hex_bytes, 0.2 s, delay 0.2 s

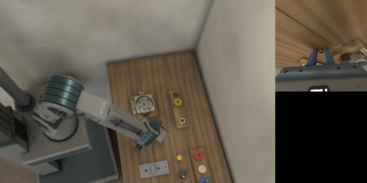R 93 1177 356, 26 88 39, -82 -1 57, 25. Camera 2053, 0 91 40, 100 -1 0

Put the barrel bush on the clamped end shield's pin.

7C98007AC80E8DE7FDC5C
